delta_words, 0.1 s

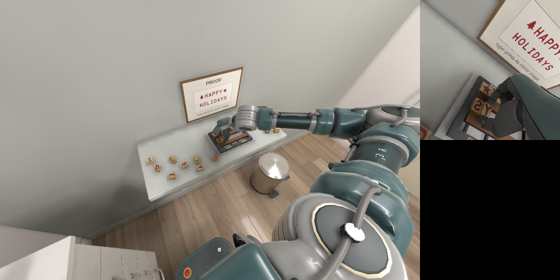R 59 498 434, 0 100 1, -45 0 89, 11, tips 15 28 124, 15 64 126, 7 45 63, -10 42 56, -22 41 51. Camera 1384, 0 77 64, 100 0 0

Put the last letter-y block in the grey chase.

R right 0 close 1t500499500i500500500m500500500r500500500l500500500
